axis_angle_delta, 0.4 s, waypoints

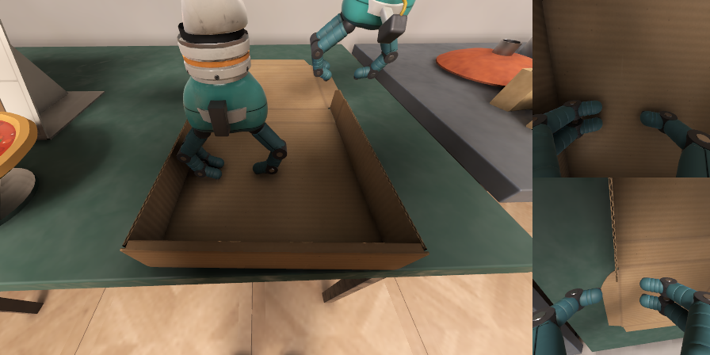R 551 -139 75, 29 8 -95, -1 100 8, 45, tips 0 -32 129, 12 30 131, -12 30 131. L 377 43 1, 0 -1 -100, -2 -100 1, 45, tips 0 32 129, 12 -31 129, -12 -30 129. Base. Head 0 50. Camera 184 0 218, 64 0 -76, 0 -100 0

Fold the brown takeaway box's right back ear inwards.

right position: 0.0 0.0 -2.7; gripper: 4.5; thumb: 0.0 0.0 0.0; index: 0.0 0.1 0.0; middle: 0.0 0.0 0.0
left position: 0.0 0.0 -0.6; rotation: -0.73 0.61 -0.30 0.2; gripper: 4.6; thumb: 0.0 0.0 0.1; index: 0.0 0.0 0.3; middle: 0.0 -0.1 0.3
base: 0.0 0.0 0.0
